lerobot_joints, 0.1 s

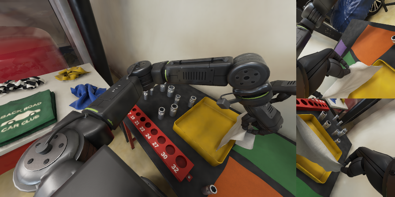R joints 107 41 -99 76 118 -59 -49, 628 -162 221, 25 -7 -97, 26 96 0, 0, tips 13 34 103, 14 46 105, 6 38 53, -9 36 47, -18 35 43. L joints 91 15 -73 100 95 -67 -24, 437 -111 220, 25 -7 -97, 25 97 0, 0, tips 11 -34 104, 14 -46 105, 6 -38 55, -8 -35 49, -18 -35 44. Torso joints 585. Base. Head 36 44. Camera 123 50 509, 58 43 -69, 59 -81 0
{"right_j1.pos": 107.1, "right_j2.pos": 40.9, "right_j3.pos": -99.0, "right_j4.pos": 76.1, "right_j5.pos": 117.5, "right_j6.pos": -58.6, "right_j7.pos": -48.7, "right_grip.pos": 0, "right_thumb_x.pos": 12.8, "right_thumb_y.pos": 34.2, "right_thumb_z.pos": 103.4, "right_index_x.pos": 14.0, "right_index_y.pos": 46.1, "right_index_z.pos": 104.6, "right_middle_x.pos": 5.6, "right_middle_y.pos": 37.6, "right_middle_z.pos": 53.0, "right_ring_x.pos": -8.6, "right_ring_y.pos": 36.5, "right_ring_z.pos": 47.4, "right_little_x.pos": -18.1, "right_little_y.pos": 35.3, "right_little_z.pos": 43.2, "left_j1.pos": 91.5, "left_j2.pos": 15.4, "left_j3.pos": -73.3, "left_j4.pos": 99.9, "left_j5.pos": 94.6, "left_j6.pos": -67.0, "left_j7.pos": -24.4, "left_grip.pos": 0, "left_thumb_x.pos": 11.4, "left_thumb_y.pos": -34.1, "left_thumb_z.pos": 103.7, "left_index_x.pos": 13.7, "left_index_y.pos": -46.0, "left_index_z.pos": 104.7, "left_middle_x.pos": 5.7, "left_middle_y.pos": -37.6, "left_middle_z.pos": 54.5, "left_ring_x.pos": -8.0, "left_ring_y.pos": -35.0, "left_ring_z.pos": 48.9, "left_little_x.pos": -17.8, "left_little_y.pos": -34.6, "left_little_z.pos": 44.1, "t1.pos": 584.5, "forward.pos": 0.0, "left.pos": 0.0, "turn_left.pos": 0.0, "pan.pos": 36.2, "tilt.pos": 43.6}

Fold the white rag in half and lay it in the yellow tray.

{"right_j1.pos": 107.0, "right_j2.pos": 40.7, "right_j3.pos": -98.9, "right_j4.pos": 75.7, "right_j5.pos": 117.6, "right_j6.pos": -58.6, "right_j7.pos": -48.9, "right_grip.pos": 0, "right_thumb_x.pos": 14.0, "right_thumb_y.pos": 45.6, "right_thumb_z.pos": 99.3, "right_index_x.pos": 16.0, "right_index_y.pos": 33.8, "right_index_z.pos": 99.5, "right_middle_x.pos": 5.5, "right_middle_y.pos": 37.7, "right_middle_z.pos": 53.6, "right_ring_x.pos": -9.1, "right_ring_y.pos": 36.0, "right_ring_z.pos": 47.8, "right_little_x.pos": -17.8, "right_little_y.pos": 35.3, "right_little_z.pos": 43.1, "left_j1.pos": 91.4, "left_j2.pos": 15.4, "left_j3.pos": -73.3, "left_j4.pos": 99.7, "left_j5.pos": 94.7, "left_j6.pos": -67.1, "left_j7.pos": -24.7, "left_grip.pos": 0, "left_thumb_x.pos": 12.9, "left_thumb_y.pos": -39.5, "left_thumb_z.pos": 102.0, "left_index_x.pos": 14.7, "left_index_y.pos": -42.0, "left_index_z.pos": 103.6, "left_middle_x.pos": 5.7, "left_middle_y.pos": -37.7, "left_middle_z.pos": 54.3, "left_ring_x.pos": -8.1, "left_ring_y.pos": -35.5, "left_ring_z.pos": 48.4, "left_little_x.pos": -17.6, "left_little_y.pos": -34.6, "left_little_z.pos": 44.2, "t1.pos": 584.6, "forward.pos": -0.2, "left.pos": -0.3, "turn_left.pos": 0.0, "pan.pos": 36.2, "tilt.pos": 43.6}
